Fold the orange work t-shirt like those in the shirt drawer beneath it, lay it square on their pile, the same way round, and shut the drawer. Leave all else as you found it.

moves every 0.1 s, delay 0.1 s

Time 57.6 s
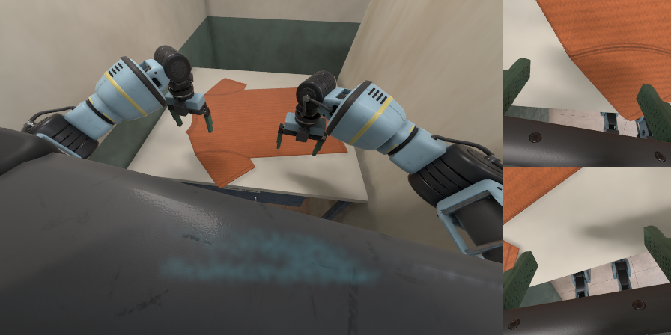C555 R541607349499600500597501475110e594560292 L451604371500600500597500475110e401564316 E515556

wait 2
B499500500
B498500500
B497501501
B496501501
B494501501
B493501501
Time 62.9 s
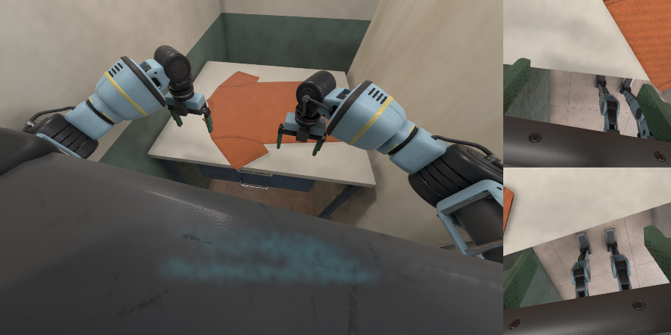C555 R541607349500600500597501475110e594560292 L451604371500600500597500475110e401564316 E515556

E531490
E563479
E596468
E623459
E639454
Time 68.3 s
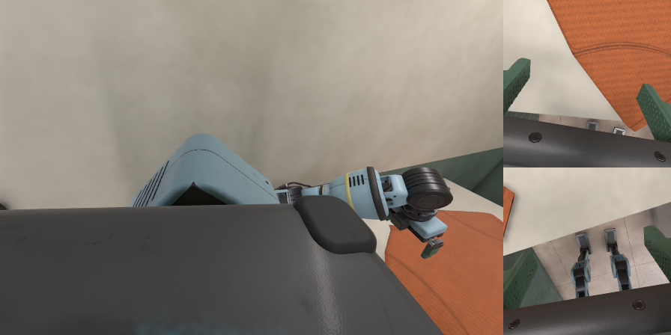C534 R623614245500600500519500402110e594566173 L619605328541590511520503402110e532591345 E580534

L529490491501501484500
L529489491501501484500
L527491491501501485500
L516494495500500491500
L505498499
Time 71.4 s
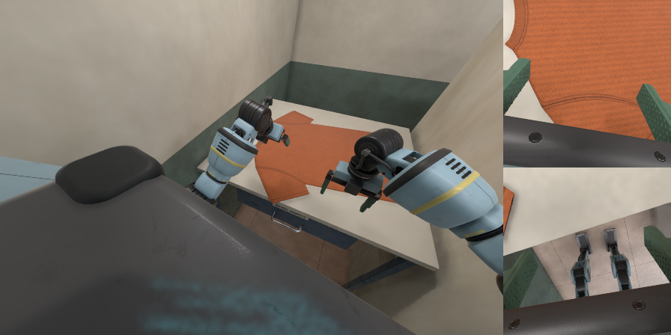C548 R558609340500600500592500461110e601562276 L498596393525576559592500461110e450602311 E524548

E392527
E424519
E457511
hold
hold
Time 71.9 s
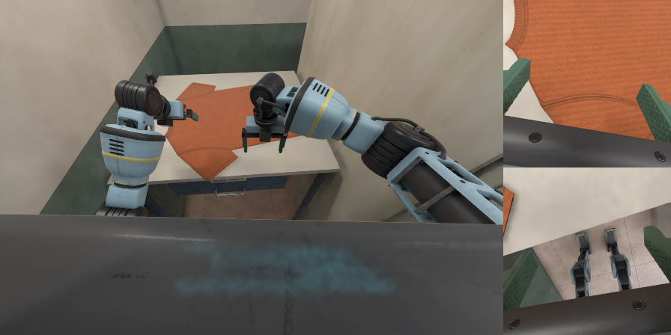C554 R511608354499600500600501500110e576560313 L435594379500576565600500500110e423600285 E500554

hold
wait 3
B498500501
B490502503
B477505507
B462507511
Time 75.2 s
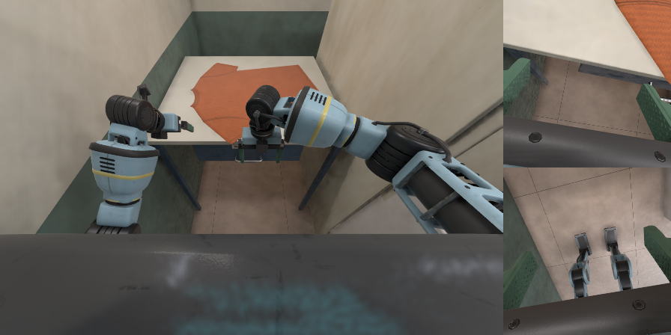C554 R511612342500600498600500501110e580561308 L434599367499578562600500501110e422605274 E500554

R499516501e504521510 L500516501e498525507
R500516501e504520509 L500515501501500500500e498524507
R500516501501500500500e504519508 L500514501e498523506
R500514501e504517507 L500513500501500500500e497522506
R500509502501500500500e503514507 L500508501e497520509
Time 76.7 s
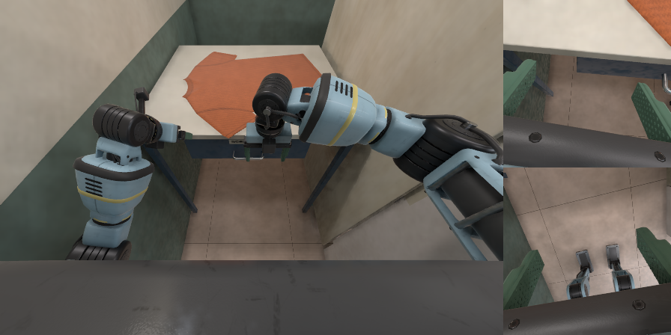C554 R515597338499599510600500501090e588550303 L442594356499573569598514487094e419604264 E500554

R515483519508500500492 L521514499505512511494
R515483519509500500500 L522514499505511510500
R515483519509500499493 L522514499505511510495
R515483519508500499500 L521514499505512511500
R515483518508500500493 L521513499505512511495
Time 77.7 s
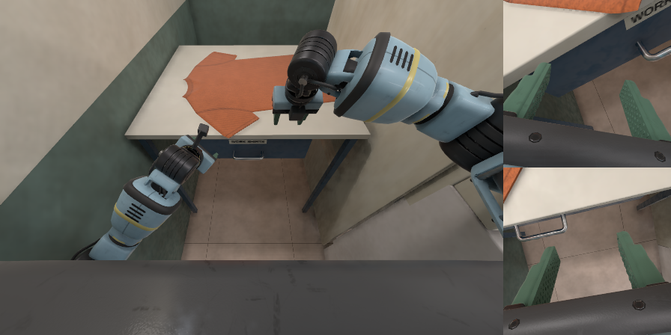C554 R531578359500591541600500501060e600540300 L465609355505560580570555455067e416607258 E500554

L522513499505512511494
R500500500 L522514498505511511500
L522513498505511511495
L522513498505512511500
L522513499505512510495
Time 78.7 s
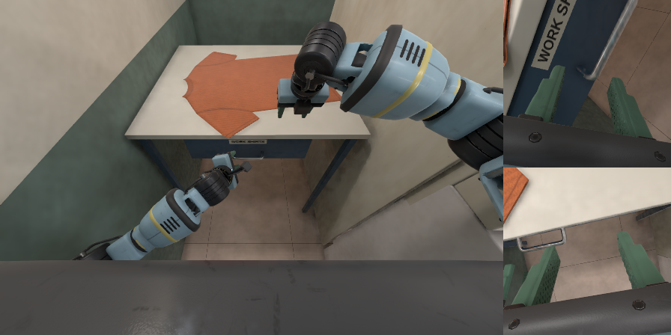C554 R533576361500590543600500501060e600539300 L489624354519550585517583447041e419606261 E500554

L521513498505511510500
L512508498503507506500
hold
L500500500
hold
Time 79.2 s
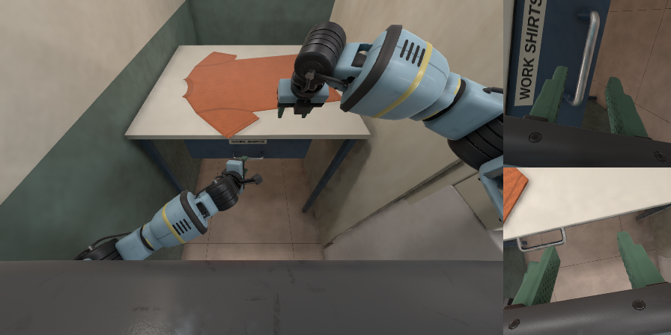C554 R533576361500590543600500501060e600539300 L496628353524548584500587450040e421605263 E500554

L500501502
L503505509
L505510517
L506513520
L506514520
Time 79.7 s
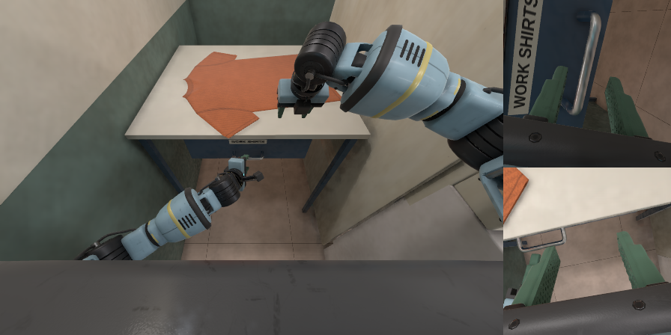C554 R533576360500590543600500501060e600539300 L498632360524548584500587450040e425605266 E500554

L507513520
L506512519
L503507511
L501502504
hold
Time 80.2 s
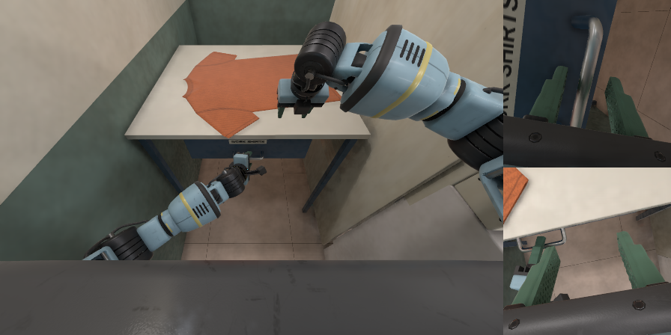C554 R533576361500590543600500501060e600539300 L500637367524548584500587450040e430604270 E500554

L500500499500500500460
hold
hold
hold
hold
hold
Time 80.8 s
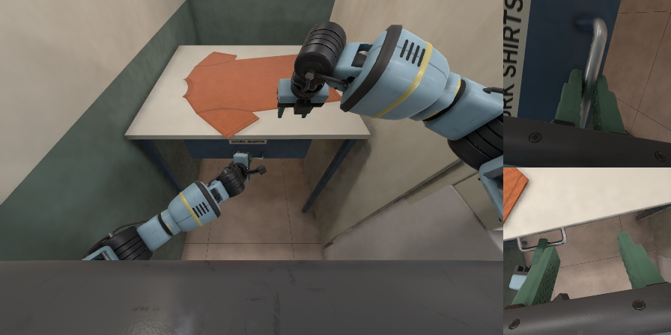C554 R533576361500590543600500501060e600539300 L500636368524548585501587451012e431603270 E500554

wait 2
L500503494499500500500
L500503488
L500503481
L499503477e491506489
L499503473e490507486
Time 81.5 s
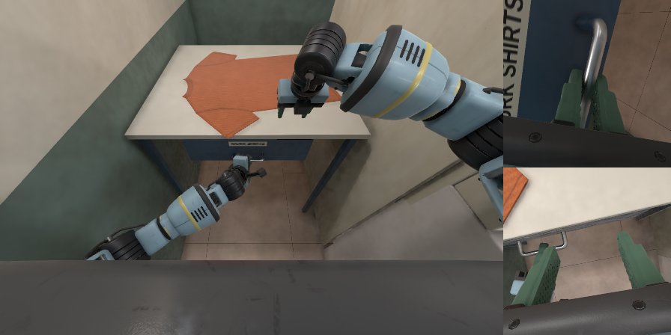C554 R533576360500590543600500501060e600539300 L500636362524548585501587451012e428606266 E500554

L499503470e490508483
L499503467e490508481
L499503465e491508480
L499503464e491508479
L499503464e491508478
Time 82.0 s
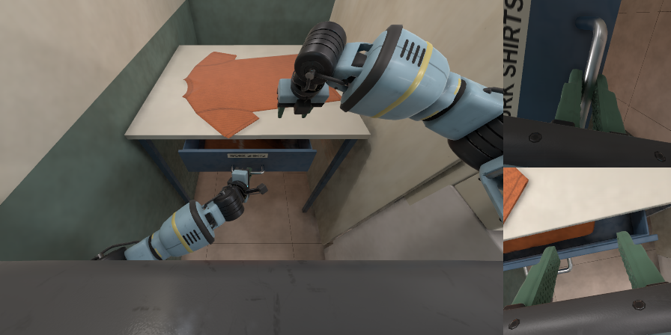C554 R533576360500590543600500501060e600539300 L500636346524548585501587451012e423610255 E500554

L499503464e492507478
L499503465e492506478
L499503465499500500500e493505478
L499503464e493505478
L499503463e493504477
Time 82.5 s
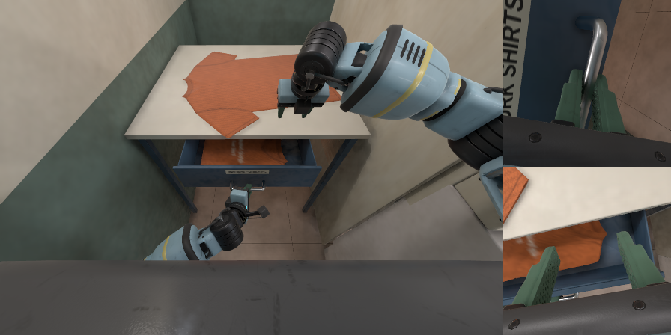C554 R533576360500590543600500501060e600539300 L501636327524548585501587451012e420613244 E500554

L499503464e494503477
L499503466e494503478
L499503469e495502480
L498503472e495501482
L498503475e496501484
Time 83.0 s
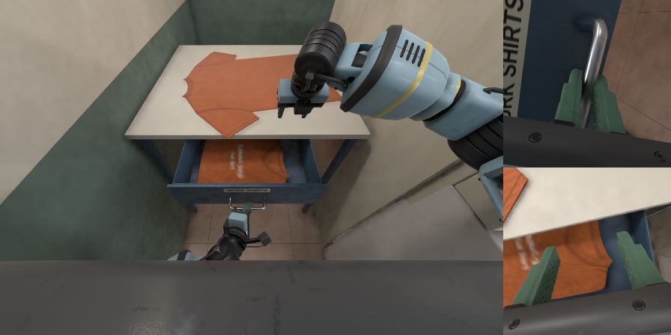C554 R533576360500590543600500501060e600539300 L501636310524547585501587451012e417615233 E500554

L498503480e497501487
L498503485e498500491
L498503491e498499495
hold
hold
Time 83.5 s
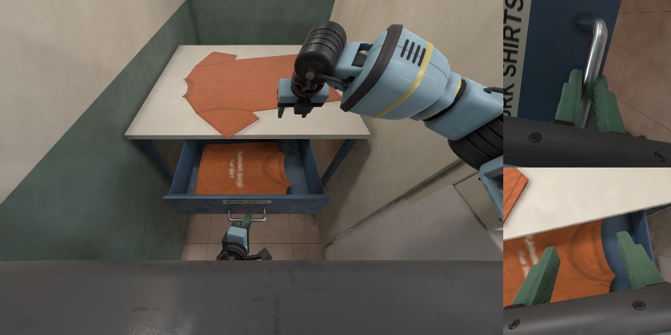C554 R533576360500590543600500501060e600539300 L501636303524547585501587451012e416615229 E500554

hold
L498503503
L498503509
L498503518
L498503525
L498503530
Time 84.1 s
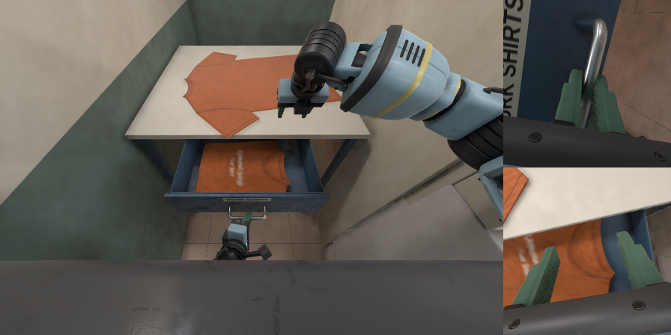C554 R533576361500590543600500501060e600539301 L501636307525548584501587450012e417615233 E500554

L499503535
L499503539
L499503541e506495528
L499503542e506494529
L499503543e507494527
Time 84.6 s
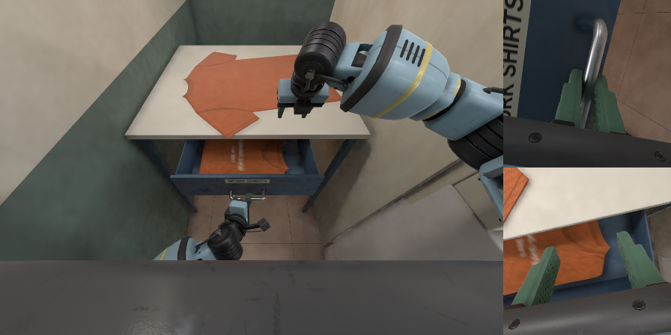C554 R533576361500590543600500501060e600539301 L501636326525548584501587450012e420613246 E500554

L499503542e509493526
L499503541e509492525
L499503540e510492524
L499503539e511492523
L499503536e510492521
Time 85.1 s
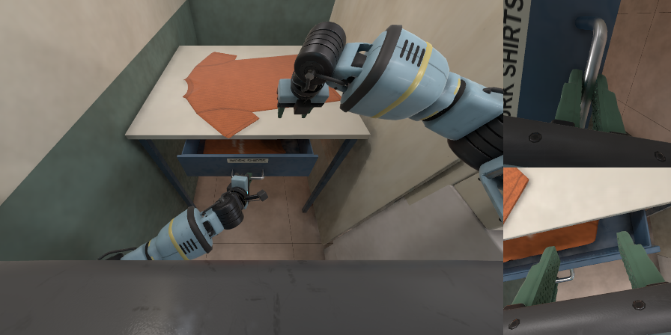C554 R533576361500590543600500501060e600539301 L500636348525548584501587450012e425608260 E500554

L499504532e510492519
L499503527
L499503523
L500503519
L500503516
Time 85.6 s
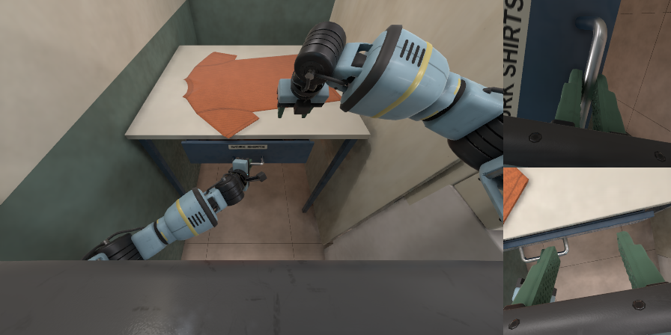C554 R533576361500590543600500501060e600539301 L500636363525548584501587450012e429604268 E500554

L500503512
L500503510
hold
hold
hold
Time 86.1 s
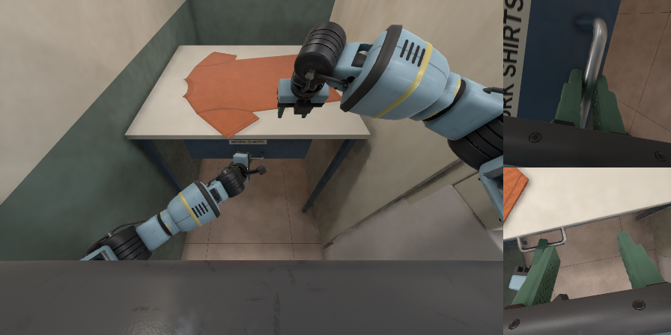C554 R533576361500590543600500501060e600539300 L500636367525548584501587450012e430603270 E500554

R497502501500502503500 L500503501500499501524
R493503502499504505497 L499502499
R492503502498504506500 L496495489
R492502501498504507500 L492487477
R492502500499505507500 L491484470
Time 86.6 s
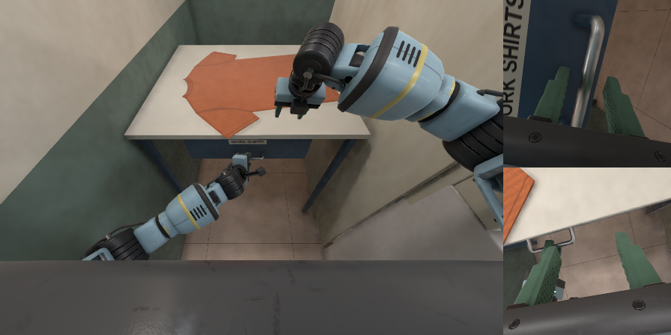C554 R530577361494591541599509495057e599541300 L498633362524548584501587450036e427605267 E500554

R492503500499505506500 L491484472499499499500
R492503501499504506500 L488486483495495497500
R492503501498504506497 L485488492492491495503
R493503501498505507500 L484488496490489494500
R492503501499505507500 L484488496490488494500
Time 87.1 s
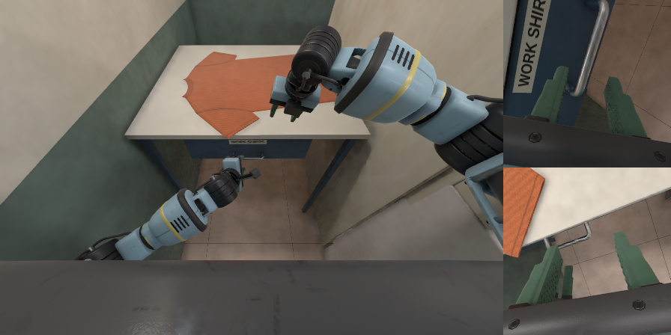C554 R525578361487591539597520486054e598544301 L491626353518555581512581442039e421606263 E500554

R493502501499504506500 L484488496490488494500e500498504
R492502501499504506497 L483489495489488494500
R492503501499504507500 L483488496489488494500
R492503501498504507500 L484488495490488494503
R493502501498505506500 L484488495490488494500
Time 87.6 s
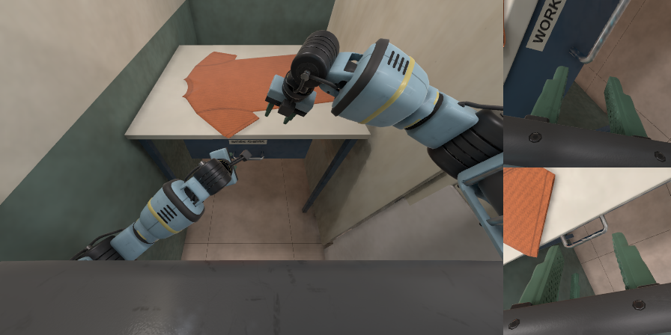C554 R521580362479590538592532477051e597547301 L483619350508569572535566434040e422605264 E500554

R492502501499505506500 L483488495490488494504
R492503501499504507500 L484487496490488494500
R493503501499504507496 L484488495489488494500
R493502501498505506500 L485488495489488494500
R492502501498505506500 L484488495490488495503
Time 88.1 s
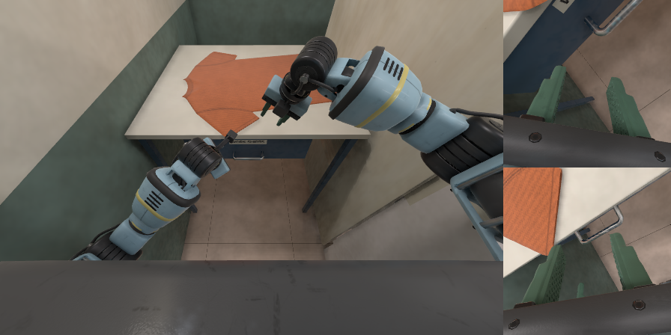C554 R517581362471588538585541468047e596550301 L474612347502581559558547433044e425604267 E500554

R491502501499504507500 L484488495490488495500
R493502501499504506500 L486489495490489495500
R496502500 L492494496494493496500
R498500500500501501500 L497498499
R500500500
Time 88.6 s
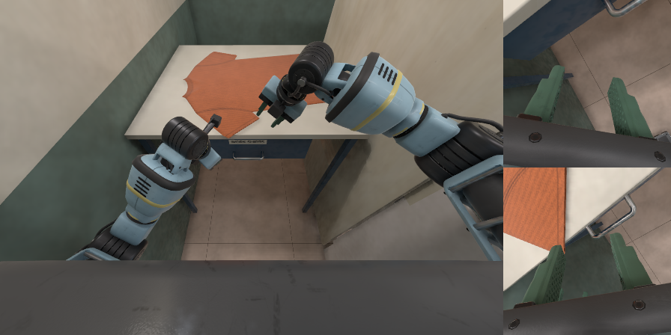C554 R514582363467586538580547462047e595552300 L468608345500588548571534438047e427603270 E500554

hold
hold
L500500500
R500497500 L500497500
R500489500501500500500e500490498 L500489501e499489501
R500479500e499478496 L500480502501500500500e499478500
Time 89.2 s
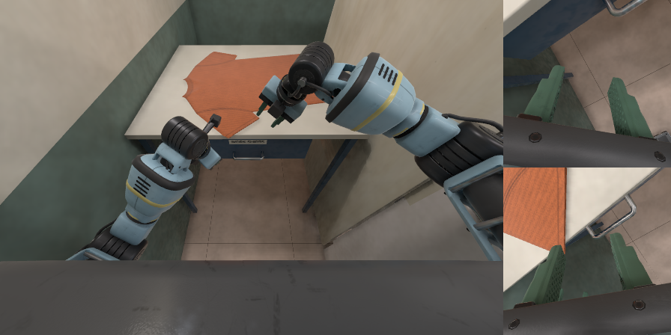C554 R514581363467586538580547463047e596551300 L468607345500588548571534438047e427601271 E500554

R499471501e499469495 L500473502e499472499
R500470500501500500500e498468495 L500471500501500500500e500471500
R500473500e498471494 L500473500e500472498
R501477500e497472493 L500476500e500473496
R500480500e497473492 L500480500e500473495
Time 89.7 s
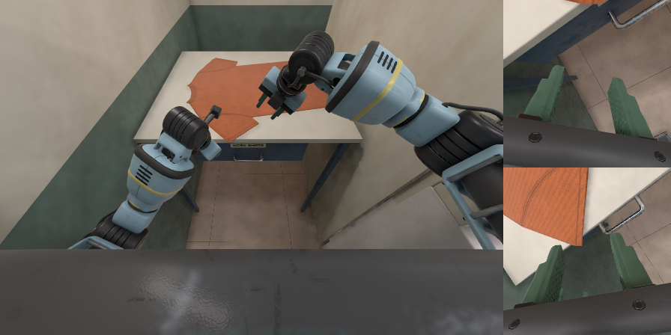C554 R514579370466585540580548464047e594547304 L468606353500587550571535439047e427599277 E500554

R500480499e496473491 L500480500e499473494
R500483499e495475490 L500482499e499473493
R500485500e493475489 L500484499e500473492
R500492500499500500500e491478487 L500492498499500500500e501475489
R500502500498500500500e491487489 L500502497498500500500e501483489
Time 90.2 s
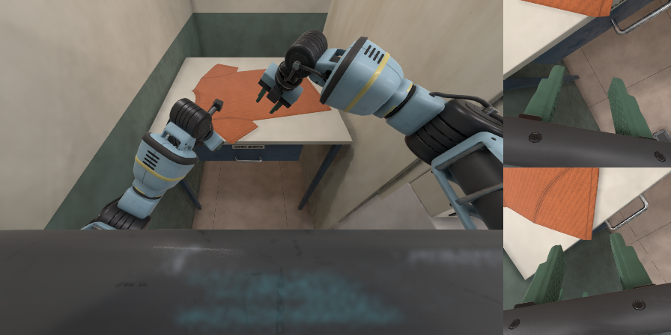C554 R514581381466585540580548464047e591546310 L468608365500587550571535439047e427597284 E500554

R500508500498500500500e495497495 L501507498498500500500
hold
hold
hold
hold
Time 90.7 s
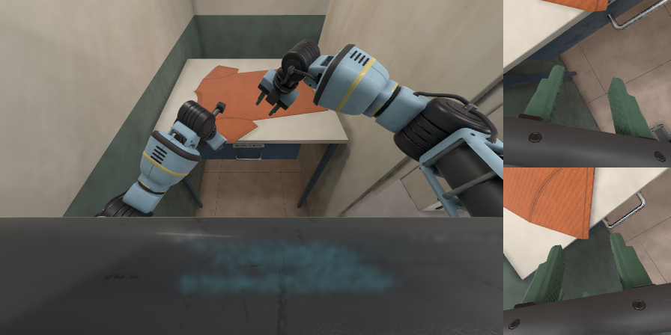C554 R514587385466586538580548463047e589549313 L468613368500588548571534438047e427599287 E500554

Re499506499
Re495516498
Re492522497
Re491524497
R499500499e489524497
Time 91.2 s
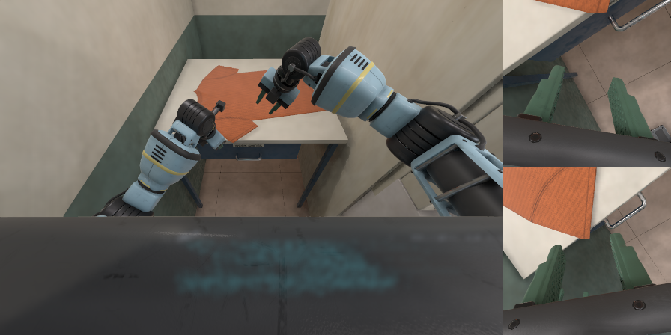C554 R514586386466586538579548463047e586557312 L468613368500588548571534438047e427599287 E500554

Re487523497
Re486520496
Re484520496
Re483520496
Re481519495
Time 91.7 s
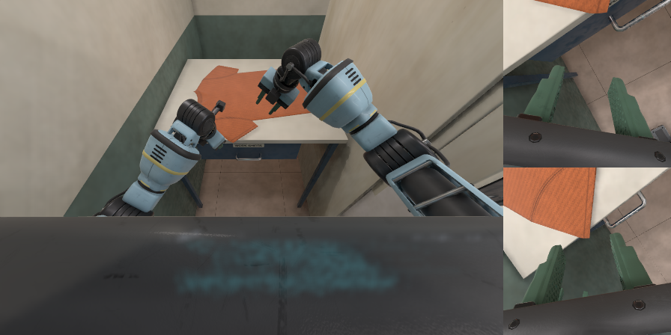C554 R514586385466586538579548463047e579569310 L468613368500588548571534438047e427599287 E500554

Re480517495
R499499500e479515495
Re479514495
hold
R500499500
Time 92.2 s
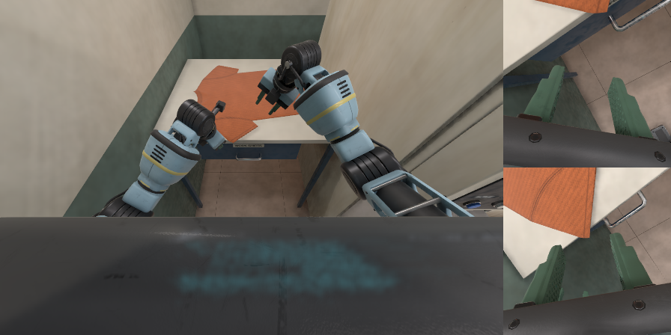C554 R514587385466586538579548463047e569576307 L468613368500588548571534438047e427599287 E500554

hold
L500500500
hold
B501500500
B506500500
B515501500
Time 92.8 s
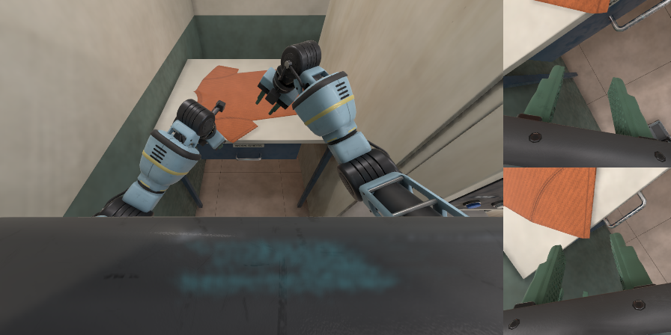C554 R514586385466586539579548463047e569576308 L468613368500588548571534438047e427599288 E500554

B527502500
B537503500
B546504500
B554505500
B560505501
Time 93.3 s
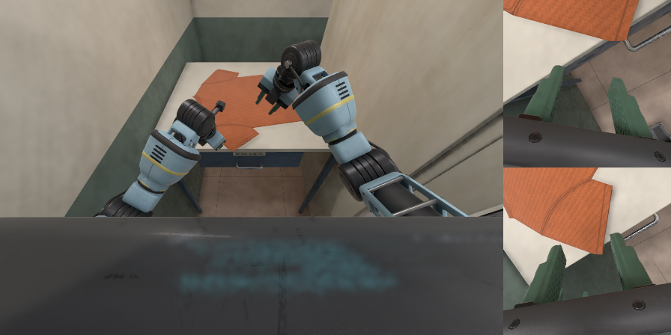C554 R514586385466586539579548463047e569576311 L468613368500588548571534438047e426599290 E500554

B563505501
B565506500
B566506500
B564505500
B560505501
